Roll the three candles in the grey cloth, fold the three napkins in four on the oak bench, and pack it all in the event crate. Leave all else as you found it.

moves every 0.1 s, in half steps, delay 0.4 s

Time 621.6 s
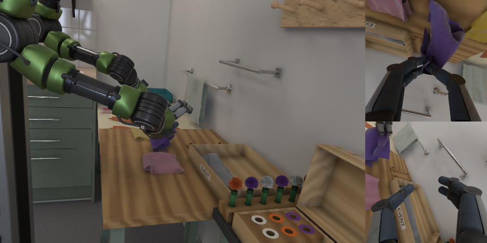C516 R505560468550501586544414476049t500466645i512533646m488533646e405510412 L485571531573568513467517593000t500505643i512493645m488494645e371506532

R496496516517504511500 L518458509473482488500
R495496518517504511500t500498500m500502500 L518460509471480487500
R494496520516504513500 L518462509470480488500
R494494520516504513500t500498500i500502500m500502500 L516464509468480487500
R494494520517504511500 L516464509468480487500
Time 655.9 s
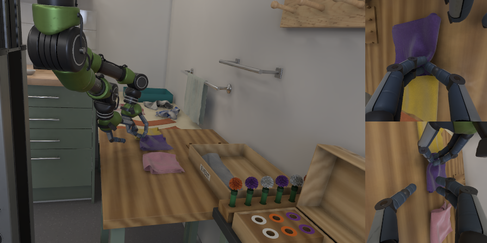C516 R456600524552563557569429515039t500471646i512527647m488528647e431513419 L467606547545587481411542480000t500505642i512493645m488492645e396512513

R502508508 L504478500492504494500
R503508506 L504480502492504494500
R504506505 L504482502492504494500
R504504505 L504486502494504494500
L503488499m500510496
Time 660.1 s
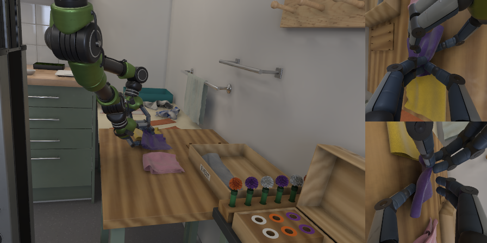C516 R474603537568544559548413511039t500472645i512527647m488528647e434509439 L469598547551581469414547480000t500505642i512493645m488492645e397512513

Rt500503500i500497500m500497500
R498500499t500504499i500496499
Rt500503500i500497500m500496500
Rt500503499i500497499m500497499
R499500497t500508498i500494499m500493498
Rt500502500i500499500m500498500
Rt500505499i500496499m500496499
Rt500499501i500500501m500501501
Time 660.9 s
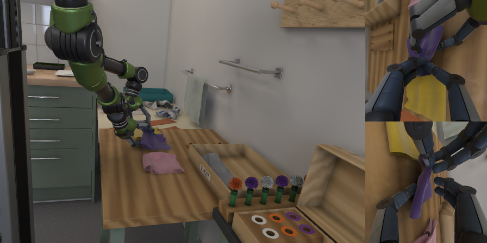C516 R474604537568544559548413511031t500476645i512523646m488524647e434509440 L469598547551581470414547480000t500505642i512493645m488492645e397512513

Rt500504499i500496499m500497499
Rt500499501i500501501m500500501
Rt500506498i500496499m500495499
Rt500500501i500500501m500500501
R499500497t500505499i500496499m500496499
Rt500498501i500500501m500500501
Rt500504499i500496499m500496499
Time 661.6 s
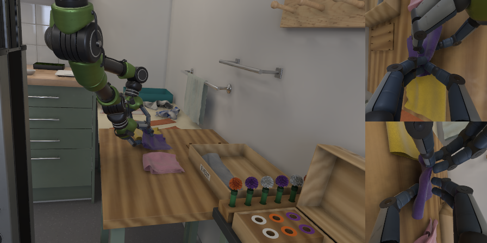C516 R474604537568544559548413511020t500482644i512519646m488519646e434509440 L469598547551581469414547480000t500505642i512493645m488492645e397512513

R498500499t500499501i500500501m500500501
Rt500506499i500495499m500496499
Rt500500501i500499500m500499500
Rt500506498i500495498m500495498
Rt500497501i500502501m500502501
Rt500501500i500499500m500499500
Rt500503499i500497500m500498500
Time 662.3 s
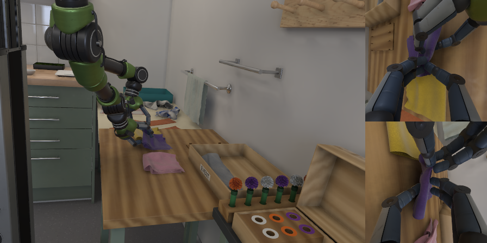C516 R474604537568544559548413511012t500486644i512515646m488515646e434509440 L469598547551581470414547480000t500505642i512493645m488492645e397512513

Rt500507497i500495498m500495498
Rt500506498m500496499
R499500497t500497502i500502501m500502501
Rt500499501i500500501m500500501
Rt500503499i500496499m500496499
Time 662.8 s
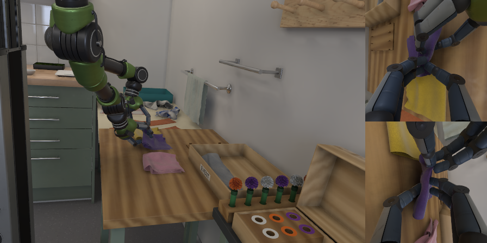C516 R474604537568544559548413511008t500488644i512513646m488513646e434509440 L469598547551581469414547480000t500505642i512493645m488492645e397512513

Ri500496499m500496499
Rt500505498i500495498m500495498
Ri500497499m500497499
Rt500508497i500493498m500493498
R498500499t500510495i500492497m500491497
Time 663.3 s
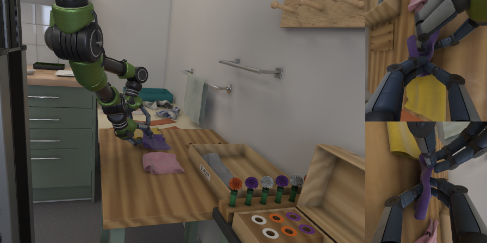C516 R474604537568544559548413511002t500491643i512510645m488510645e434509440 L469598547551581469414547480000t500505642i512493645m488492645e397512513

Rt500511495i500491496m500491496
Rt500511495i500491496m500490496
hold
hold
hold
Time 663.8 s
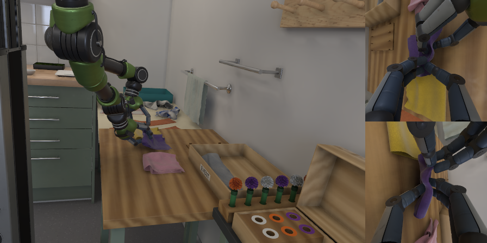C516 R474604537568544559548413511000t500493643i512508645m488509645e434509440 L469598547551581469414547480000t500505642i512493645m488492645e397512513

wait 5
Lt500491496i500508497m500509496
Lt500497499i500503499m500505498
L498498499t500506502i500496501m500497500
Lt500509503i500494502m500495501
Lt500510503i500493502
Lt500506501i500496501
L498498499t500504500i500496500m500497500
L498496499i500498500
L497494501t500503500i500497500m500496500
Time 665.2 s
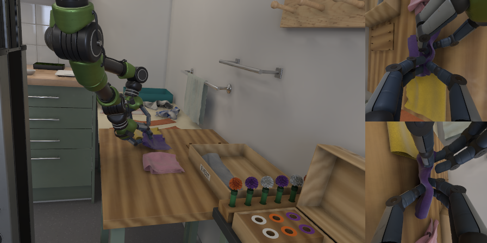C516 R474604537568544559548413511000t500493643i512508645m488509645e434509440 L469598548551580469414547480004t500511645i512490646m488489646e397512513

L495488504
L494484508t500503500i500497500m500496500
R499498497 L492478511
R501494498 L491474516t500502500i500497500m500497500
R504490497 L490468522503498499500
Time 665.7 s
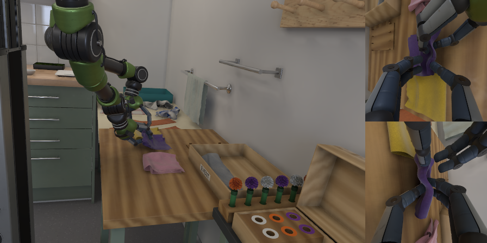C516 R474604537568544559548413511000t500493643i512508645m488509645e434509440 L469597548551580470414547480015t500517645i512485647m488485646e397512513

R506482497 L489462528505498498500t500502500i500497500
R510474494 L487458532509496496500i500498500
R514466494 L486456535509496496500t500502500i500498500m500498500
R516464495 L483458536509496496500
R520460493500502500500 L481462540509496496500t500503500i500498500m500497500
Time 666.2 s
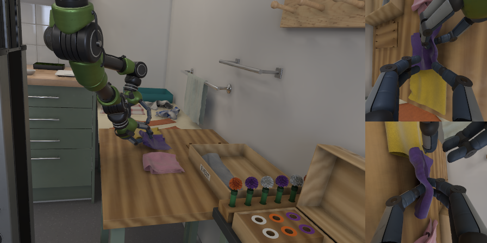C516 R475603537568544559548413511000t500493643i512508645m488509645e434509440 L467592552551581470414547480022t500520645i512481647m488481646e397512512

R522454493501502503500 L480464541509496496500t500502500i500498500
R525448491499502506500 L478466545509496496500t500503500i500497500m500497500
R530444491499500506500 L476468544509496496500
R531442489498500508500 L477472542506496497500t500502500i500498500
R532442487499500506500 L480478537
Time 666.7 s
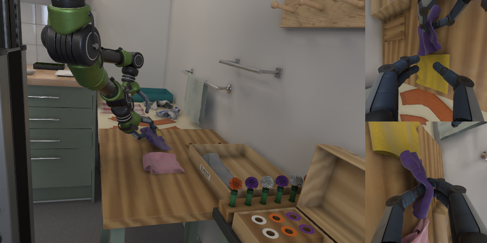C516 R478596536568545558548413511000t500493643i512508645m488509645e434510434 L464583560555581477416551481027t500523645i512479647m488478646e397512510

R533440486499500506500 L482482533503498499500t500502500i500498500m500498500
R534440484499500506500 L484486530t500501500
R536438483499502506500 L486488526t500502500i500498500
R536440479499502506500 L487490525t500501500
R537440477 L489492521t500501500m500499500
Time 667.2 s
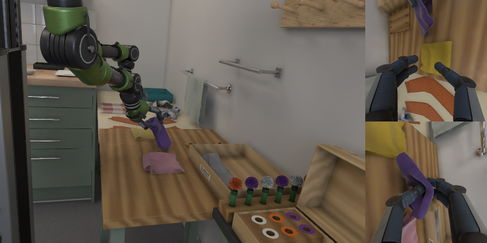C516 R485584534565549558553416512000t500493643i512508645m488509645e434512427 L460577570557580482418554481033t500526646i512476647m488476646e399512509

R538442475501500503500 L489494517i500499500
R541444474 L491494513t500501500i500499500m500499500
R545448472 L493496510m500499500
R548450469 L494496508t500501500i500499500m500499500
R550452466 L494498506
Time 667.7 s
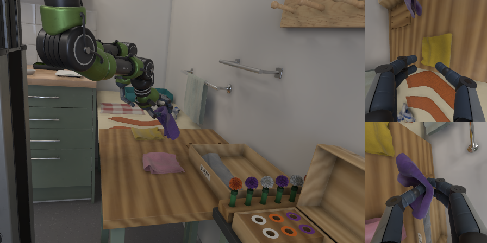C516 R493571530563553557557419513000t500493643i512508645m488509645e434512423 L457575576557580483418554481037t500528646i512474647m488474646e401512512

R550454466 L495498504
R547460468
R540468472
R530476478 L498498499
R520484484
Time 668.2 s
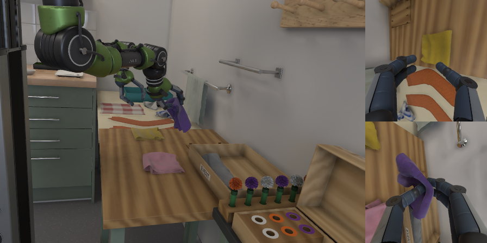C516 R503560524562553557557419512000t500493643i512508645m488509645e434513420 L456575579557580483418554481039t500529646i512473647m488473646e402512513

hold
hold
hold
hold
hold
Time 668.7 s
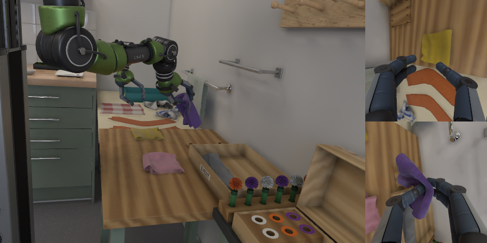C516 R511555519563553557557419512000t500493643i512508645m488509645e435513419 L456575579557580483418554481039t500529646i512472647m488473646e402512513

hold
hold
hold
hold
R499498497496498498500
R502496496491496495500
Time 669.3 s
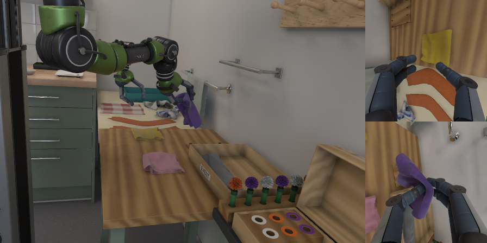C516 R511555519563553557557419512000t500493643i512508645m488509645e435513419 L456575579557580483418554481039t500529646i512472647m488473646e402512513

R505494496484492491500
R508492493477488488500
R511492492472486485500
R511490492468482483500
R513490493468482483500
R514490491467480482500
R514492491466480484500
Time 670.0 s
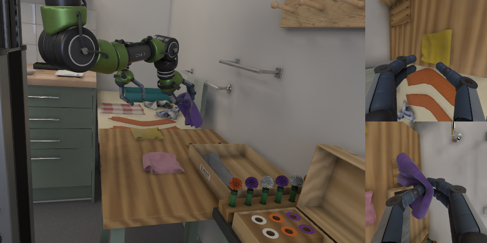C516 R512554518563555556553418521000t500493643i512508645m488509645e436512421 L456575579557580483418554481039t500529646i512472647m488473646e402512513

R514490491466480484500
R514490491467480485500
R515492490467480485500
R515492490467480485500
R515492490466480484500
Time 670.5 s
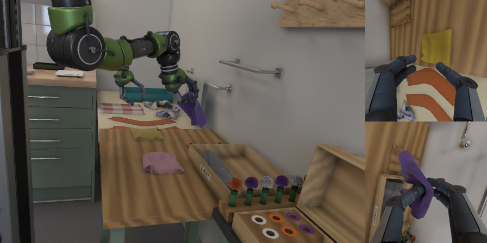C516 R515553517562560550537421548000t500493643i512508645m488509645e439512426 L456575579557580483418554481039t500529646i512472647m488473646e402512513

R515492492467478485500
R515492492467478485500
R515492490466478486500
R516492488466478486500
R517492489466478486500
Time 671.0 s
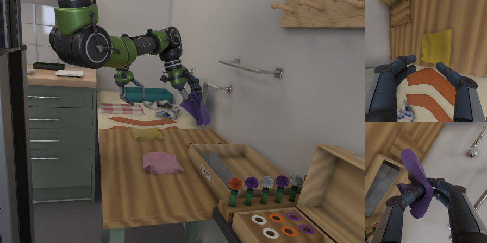C516 R519551515562565544519433571000t500493643i512508645m488509645e441511430 L456575579557580483418554481039t500529646i512472647m488473646e402512513

R516494491466478486500t500511495
R516492491466478486500
R516494491465476488500
R516492491465476488500
R517492489467476489500i500491496
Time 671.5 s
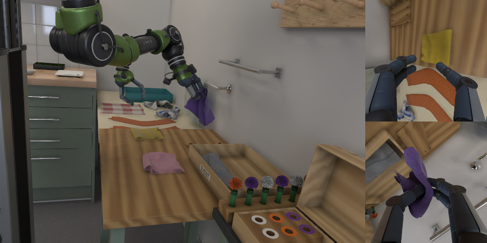C516 R523550513562569538499452588000t500493643i512508645m488509645e443510434 L456575579557580483418554481039t500529646i512472647m488473646e402512513

R516494491467476489500
R516494491466476491500
R516494491466476491500
R516492491466476491500
R516492491466476491500
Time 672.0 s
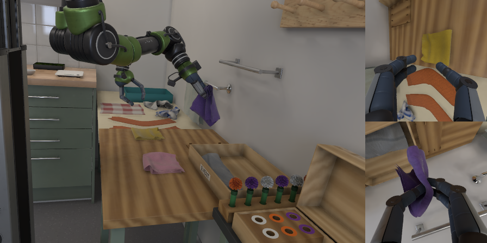C516 R527549511562573530477479595000t500493643i512508645m488509646e444509437 L456575579557580483418554481039t500529646i512472647m488473646e402512513

R516494491466476491500
R518494492465476493500
R518494492465476493500
R518492492465476493500
R518494492467474494500
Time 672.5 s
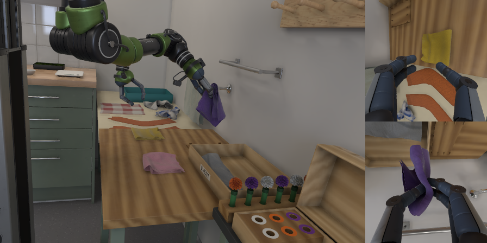C516 R531548510562575523461503592000t500493643i512508645m488509646e445508439 L456575579557580483418554481039t500529646i512472647m488473646e402512513

R518494492467474494500
R519494490467474494500
R517494489468474496500
R516494491468474496500
R516496491467476498500
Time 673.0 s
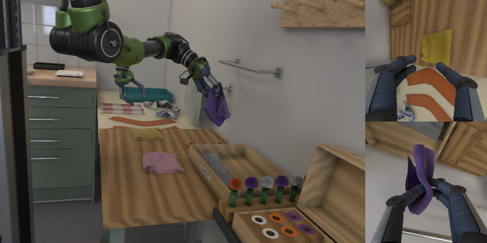C516 R535547508562577515446529579000t500493643i512508645m488509646e446508440 L456575579557580483418554481039t500529646i512472647m488473646e402512513

R518496492467476498500
R518494492469474499500
R518496492469474499500
R517496489468474501500
R517496489468474501500
